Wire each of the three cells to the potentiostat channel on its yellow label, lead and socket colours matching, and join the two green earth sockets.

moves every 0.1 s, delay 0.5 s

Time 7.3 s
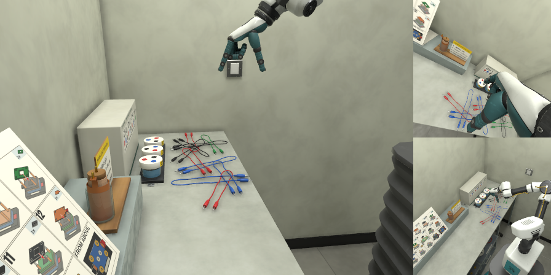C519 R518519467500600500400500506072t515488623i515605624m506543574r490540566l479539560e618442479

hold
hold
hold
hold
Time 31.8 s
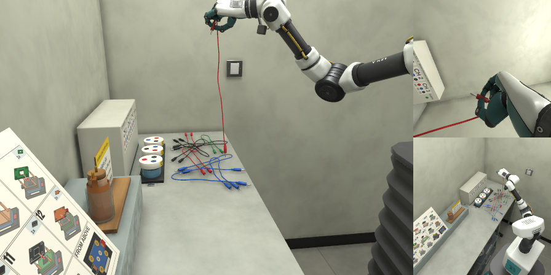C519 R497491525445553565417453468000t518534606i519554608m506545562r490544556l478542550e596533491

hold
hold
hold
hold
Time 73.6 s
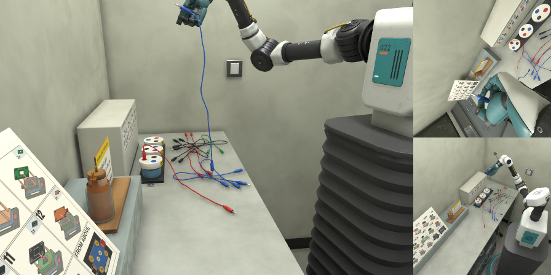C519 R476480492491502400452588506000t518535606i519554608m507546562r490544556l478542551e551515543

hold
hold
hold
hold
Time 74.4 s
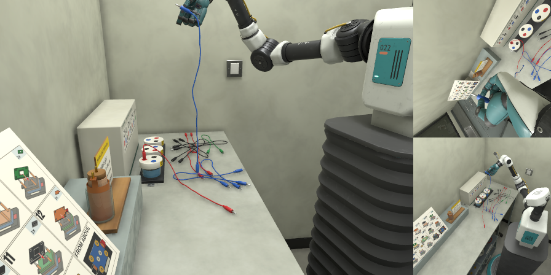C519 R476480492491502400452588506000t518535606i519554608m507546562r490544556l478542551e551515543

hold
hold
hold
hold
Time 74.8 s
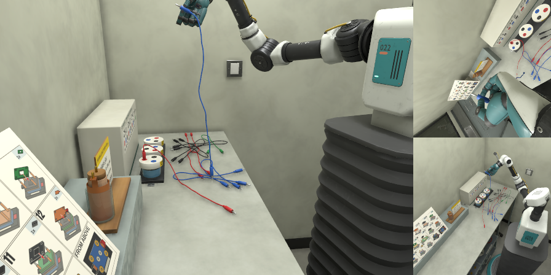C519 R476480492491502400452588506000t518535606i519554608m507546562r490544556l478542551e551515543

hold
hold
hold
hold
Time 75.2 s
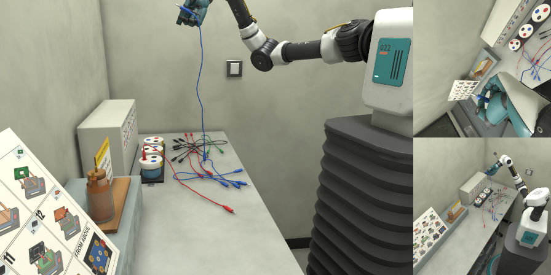C519 R476480492491502400452588506000t518535606i519554608m507546562r490544556l478542551e551515543

hold
hold
hold
hold
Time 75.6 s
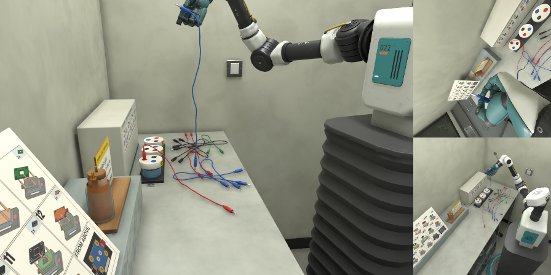C519 R476480492491502400452588506000t518535606i519554608m507546562r490544556l478542551e551515543

hold
hold
hold
hold
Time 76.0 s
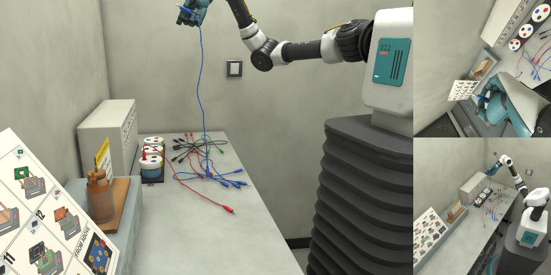C519 R476480492491502400452588506000t518535606i519554608m507546562r490544556l478542551e551515543

hold
hold
hold
hold
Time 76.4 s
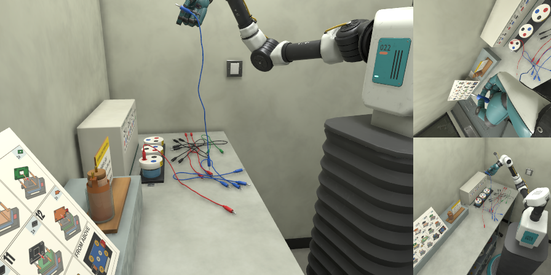C519 R476480492491502400452588506000t518535606i519554608m507546562r490544556l478542551e551515543

hold
hold
hold
Ri506477479
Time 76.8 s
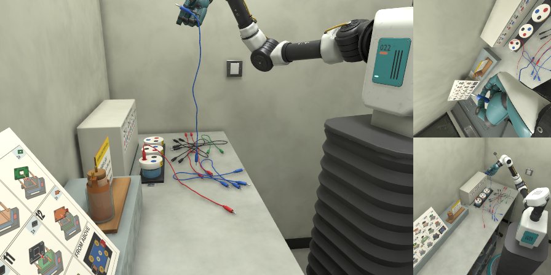C519 R476480492491502400452588506000t518535606i519554608m507546562r490544556l478542551e551515543

hold
hold
hold
hold
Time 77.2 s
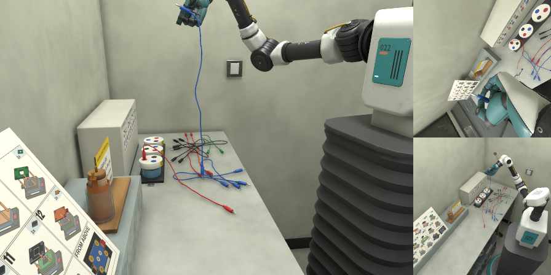C519 R476480492491502400452588506000t518535606i519554608m507546562r490544556l478542551e551515543

hold
hold
hold
hold
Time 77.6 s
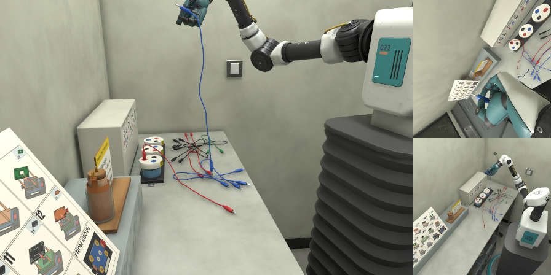C519 R476480492491502400452588506000t518535606i519554608m507546562r490544556l478542551e551515543

hold
hold
hold
hold
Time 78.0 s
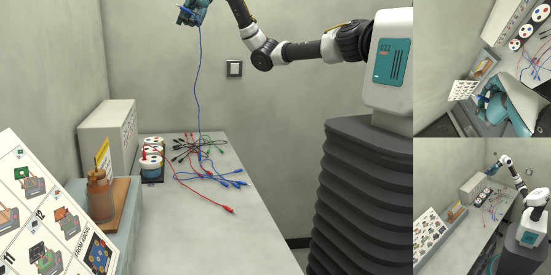C519 R476480492491502400452588506000t518535606i519554608m507546562r490544556l478542551e551515543

hold
hold
hold
hold
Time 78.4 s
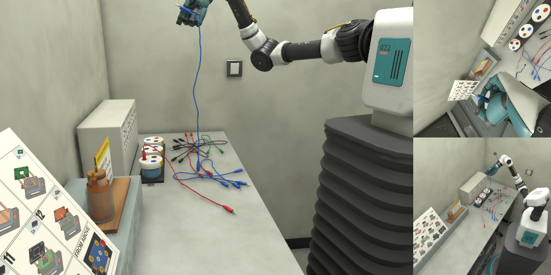C519 R476480492491502400452588506000t518535606i519554608m507546562r490544556l478542551e551515543

hold
hold
hold
hold
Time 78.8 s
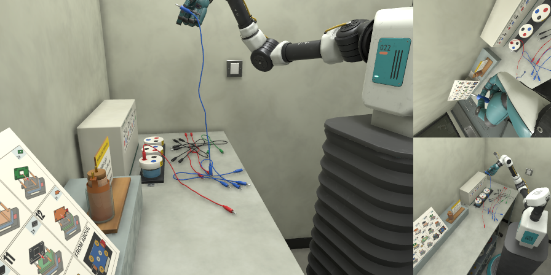C519 R476480492491502400452588506000t518535606i519554608m507546562r490544556l478542551e551515543

hold
hold
hold
hold
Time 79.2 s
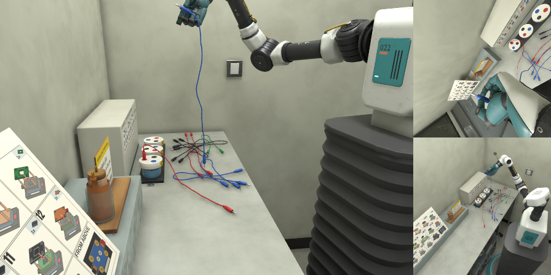C519 R476480492491502400452588506000t518535606i519554608m507546562r490544556l478542551e551515543

hold
hold
hold
hold
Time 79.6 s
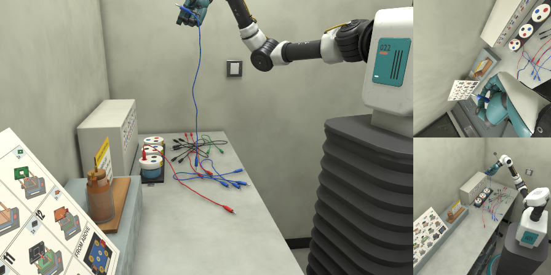C519 R476480492491502400452588506000t518535606i519554608m507546562r490544556l478542551e551515543

hold
hold
hold
hold
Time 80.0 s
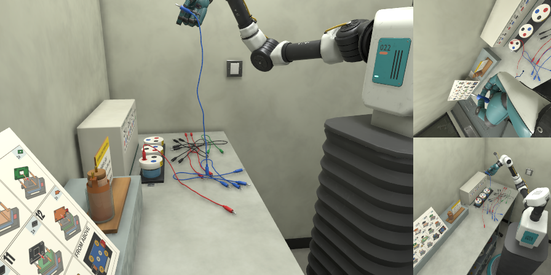C519 R476480492491502400452588506000t518535606i519554608m507546562r490544556l478542551e551515543

hold
Rt502521487i506476478
hold
hold
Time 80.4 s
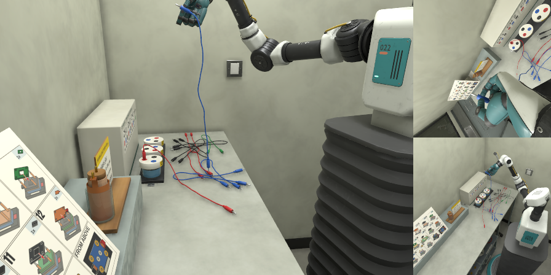C519 R476480492491502400452588506000t518535606i519554608m507546562r490544556l478542551e551515543

hold
hold
hold
hold
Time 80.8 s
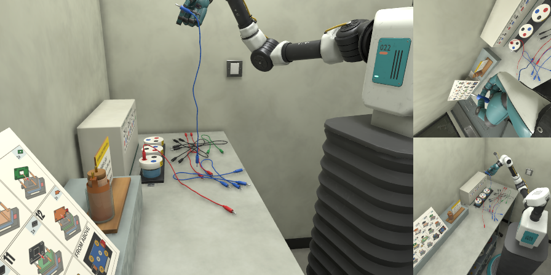C519 R476480492491502400452588506000t518535606i519554608m507546562r490544556l478542551e551515543

hold
hold
hold
hold
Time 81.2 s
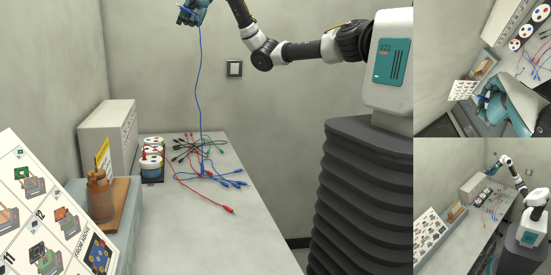C519 R476480492491502400452588506000t518535606i519554608m507546562r490544556l478542551e551515543

hold
hold
hold
hold
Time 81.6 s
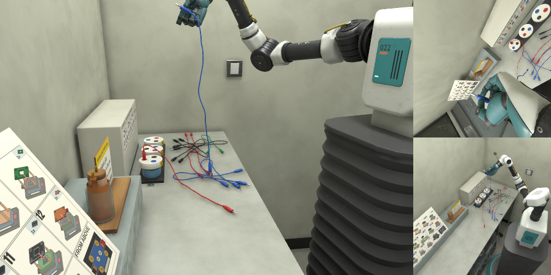C519 R476480492491502400452588506000t518535606i519554608m507546562r490544556l478542551e551515543

hold
hold
hold
hold
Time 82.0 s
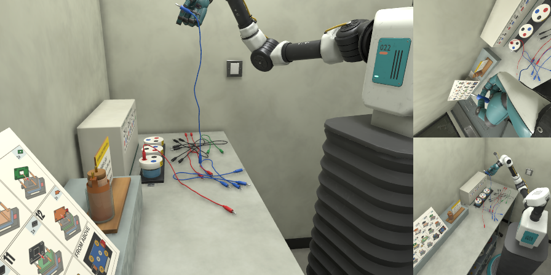C519 R476480492491502400452588506000t518535606i519554608m507546562r490544556l478542551e551515543

hold
hold
hold
hold
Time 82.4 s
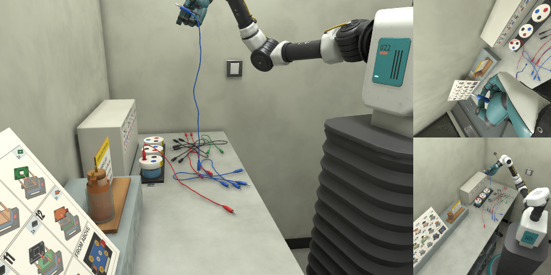C519 R476480492491502400452588506000t518535606i519554608m507546562r490544556l478542551e551515543

hold
hold
hold
hold
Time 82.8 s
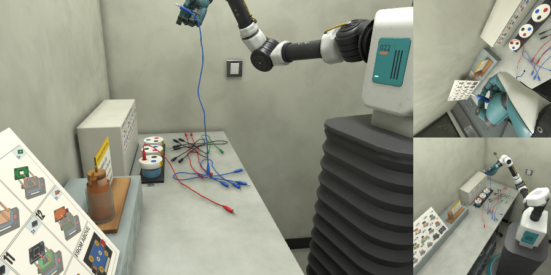C519 R476480492491502400452588506000t518535606i519554608m507546562r490544556l478542551e551515543

hold
hold
hold
hold
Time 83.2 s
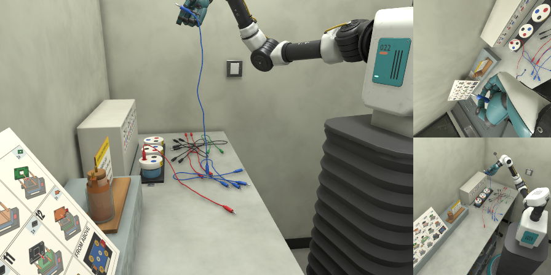C519 R476480492491502400452588506000t518535606i519554608m507546562r490544556l478542551e551515543

hold
hold
hold
hold
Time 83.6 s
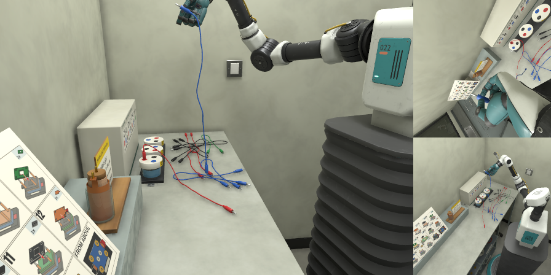C519 R476480492491502400452588506000t518535606i519554608m507546562r490544556l478542551e551515543

hold
hold
hold
hold
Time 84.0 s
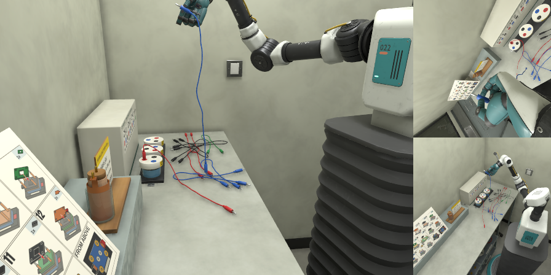C519 R476480492491502400452588506000t518535606i519554608m507546562r490544556l478542551e551515543

hold
hold
hold
hold
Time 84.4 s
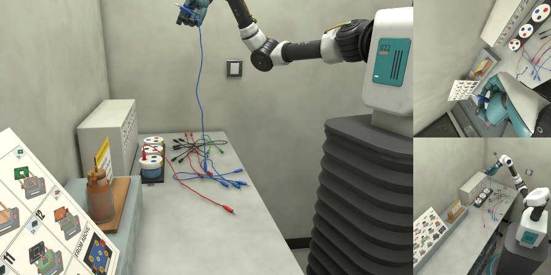C519 R476480492491502400452588506000t518535606i519554608m507546562r490544556l478542551e551515543

hold
hold
hold
hold
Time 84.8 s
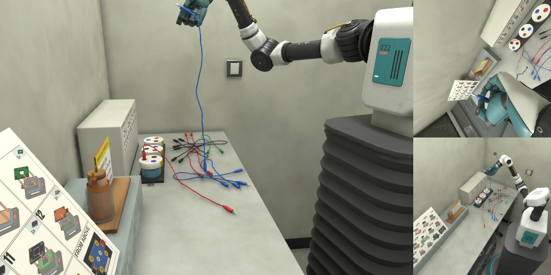C519 R476480492491502400452588506000t518535606i519554608m507546562r490544556l478542551e551515543

hold
hold
hold
hold
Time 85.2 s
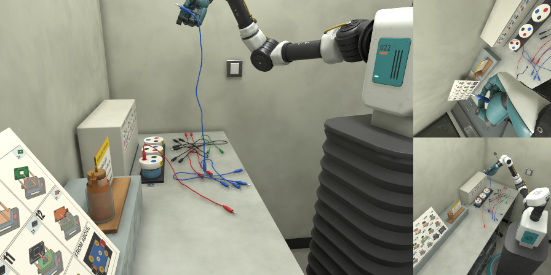C519 R476480492491502400452588506000t518535606i519554608m507546562r490544556l478542551e551515543

hold
hold
hold
hold
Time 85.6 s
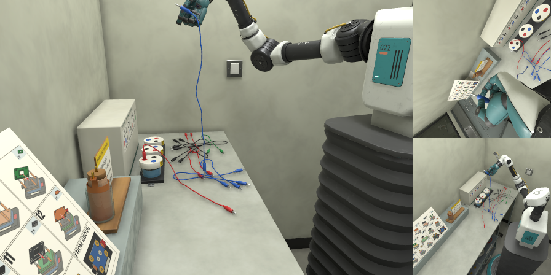C519 R476480492491502400452588506000t518535606i519554608m507546562r490544556l478542551e551515543

hold
hold
hold
hold
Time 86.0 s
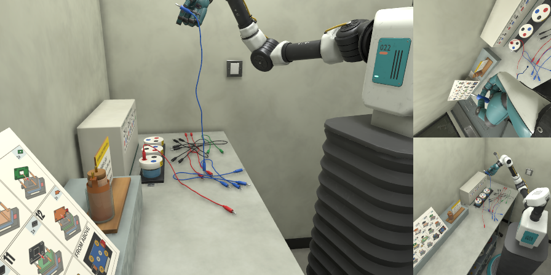C519 R476480492491502400452588506000t518535606i519554608m507546562r490544556l478542551e551515543

R502498496501498502500
R503498493502496505500
R504499490503494508500
R505500487504493510500
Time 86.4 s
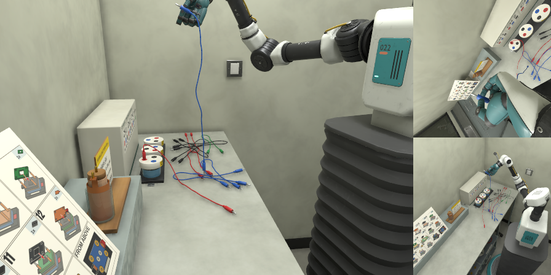C519 R476480492491502400452588506000t518535606i519554608m507546562r490544556l478542551e551515543

R505500485504492512500t503520489i506478480
R505499485504491512500t503515492i505481483m500500499r500500499l500501499
R506499484505491513500t502511495i504484487r500500498
R506499483505491514500t501508497i503486489r500500499
R507500482505490515500
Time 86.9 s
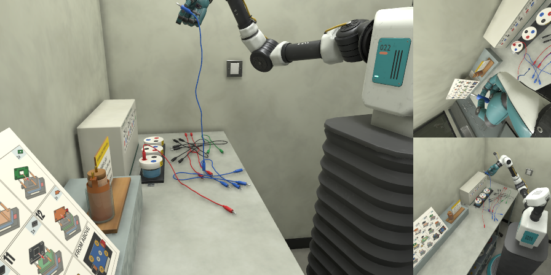C519 R477480490496504400446584506000t518535606i519554608m507546562r490544556l478542551e550516543

R507500481504489516500m500500501l501500501
R507500480504488518500
R508500478504487519500
R509500475505486521500
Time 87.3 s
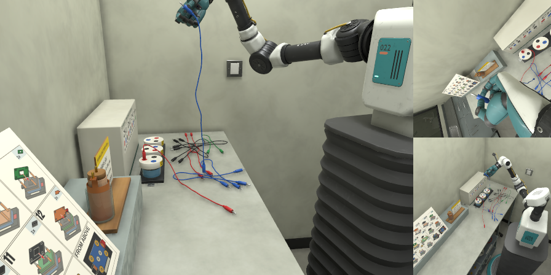C519 R480481485507511401432573503001t518534606i519554608m507546562r490544555l478542550e549517541

R509500473504486524500
R510500471503485526500
R510500471503485526500
R510500471503485526500
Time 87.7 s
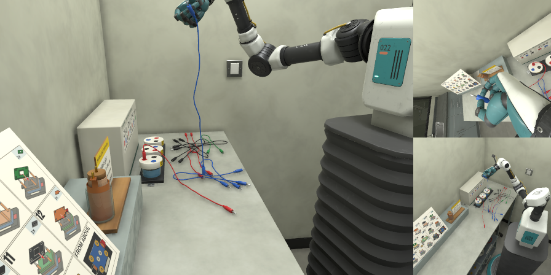C519 R483482476520521404415553494001t518533607i519554608m507546562r490544555l478543550e547521538

R511500471502486527500
R511500471501487527500
R511500471500487527500
R512500470499487528500
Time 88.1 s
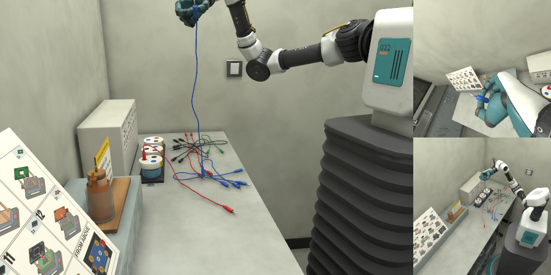C519 R486483467529533410406526480001t518533607i519554608m507546562r490544555l478543550e545524535

R512500470498488528500t502510495i503487490r500500501
R512500469497489528500
R512500469497489528500
R512501469496490528500t501513494i504485488l500499500
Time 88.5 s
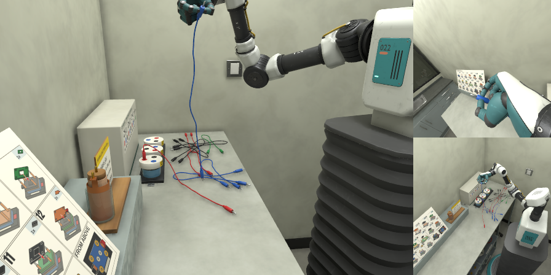C519 R491485454530550419410486458001t518533607i519554608m507546562r490544555l478543550e540531526

R513501469494491528500t501515493i504483487
R513501469493493528500i504484487r500500499
R512500471493494526500t500510496i503487491
R512500473492495523500
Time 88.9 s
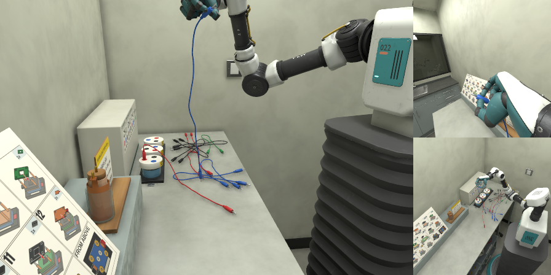C519 R494486442522558422431452445001t519533607i519554608m507546562r490544556l478543551e538538516

R511501475492496520500
R510501476492498519500t501513494i504485488
R510500477492498517500t501515492i504483486
R510500478491499515500t500511495i503487490
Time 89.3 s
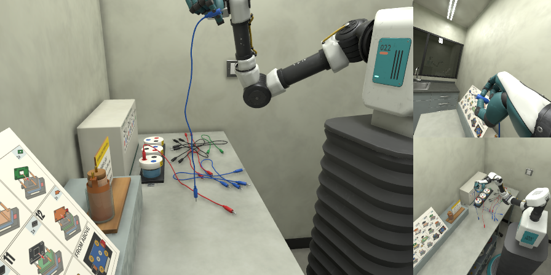C519 R498487430508558419463426444001t519533607i519553608m507546562r490544556l478542551e538546504

R510501479491499514500t500510495
R510501480491500513500
R509500481491500512500t500510496
R507500484493500509500
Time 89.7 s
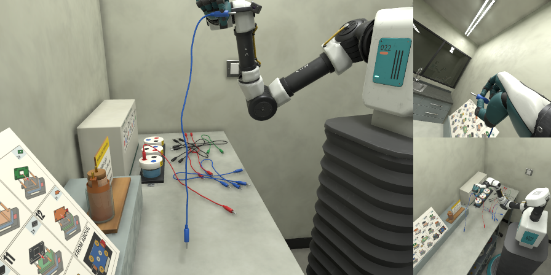C519 R501487420498550414486414451001t519533607i519553608m507546562r490544555l478542550e540552496

R505500488495500506500
hold
R502499498499500501500
hold
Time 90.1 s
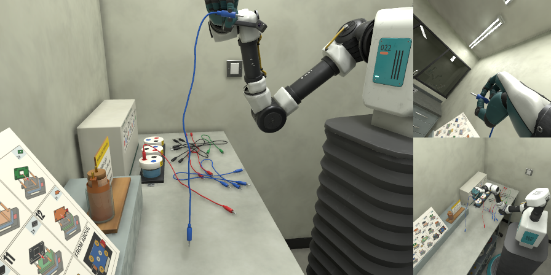C519 R505488411488536407507407463001t519534607i519554608m507546562r490544555l478542550e546560481

R502498499
hold
hold
hold
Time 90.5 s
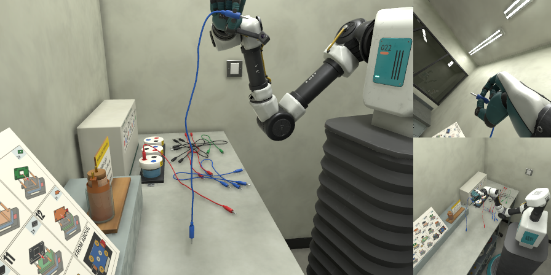C519 R506488407486529405514406469001t519533607i519553608m507546562r490544555l478542550e548562477

hold
hold
R503499499
hold
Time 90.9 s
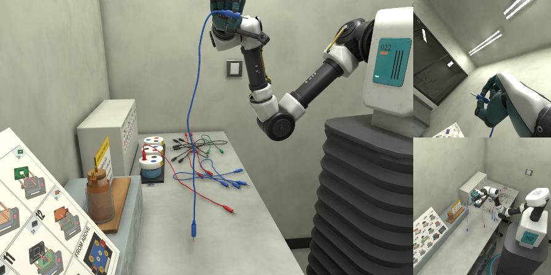C519 R506488407486528405514406470001t519533607i519553608m507546562r490544555l478542550e548562477

hold
R502498499
hold
hold
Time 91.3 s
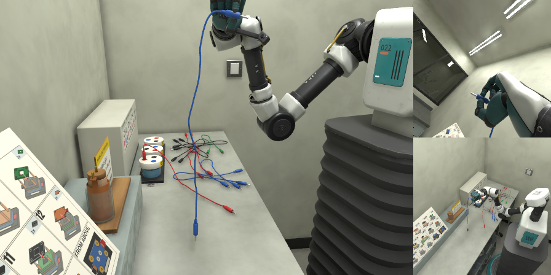C519 R506488407486528405514406470001t519533607i519553608m507546562r490544555l478542550e548562477

hold
hold
hold
hold
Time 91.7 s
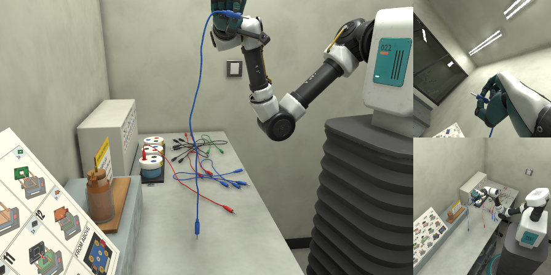C519 R506488407486528405514406470001t519533607i519553608m507546562r490544555l478542550e548563477

hold
hold
hold
hold
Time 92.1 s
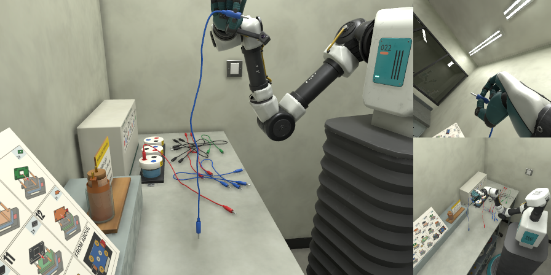C519 R506488407486528405514406470001t519533607i519553608m507546562r490544555l478542550e548562477

hold
hold
hold
hold
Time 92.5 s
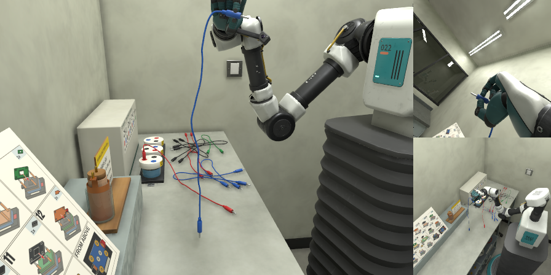C519 R506488407486528405514406470001t519533607i519553608m507546562r490544555l478542550e548562477

hold
hold
hold
hold
